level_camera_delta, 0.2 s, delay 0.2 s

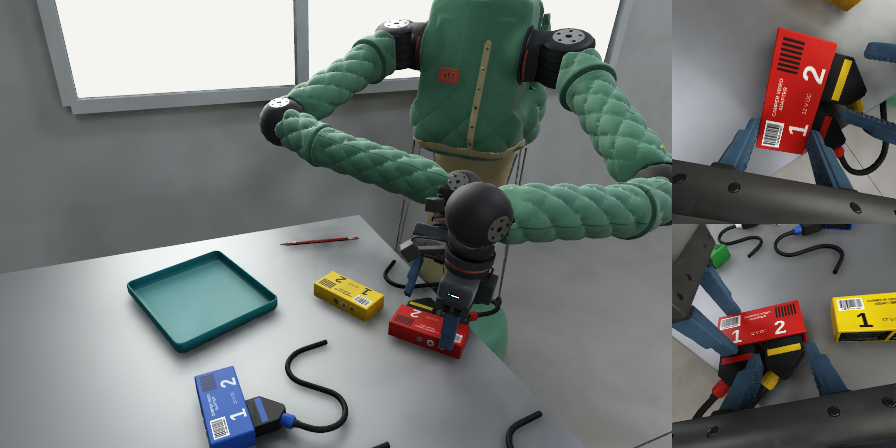R 164 488 677, -37 62 -69, -88 -1 47, 50. L 193 490 589, -2 100 7, 48 -5 88, 54. Camera 524, 1 46 89, 100 -2 0

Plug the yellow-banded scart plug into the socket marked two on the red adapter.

R549491482 L500501500501500500491
